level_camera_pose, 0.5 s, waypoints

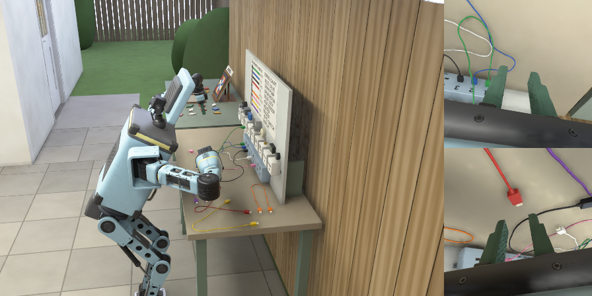R -27 1080 2040, 23 86 45, -89 0 46, 30. L -114 906 2592, 20 98 3, -15 0 99, 30. Base. Camera 1160, 0 41 91, 100 0 0
R493770760523586545411500546030 L472726898520598503485500599030 B500500500

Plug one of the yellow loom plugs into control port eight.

R496759749525586544413500550030
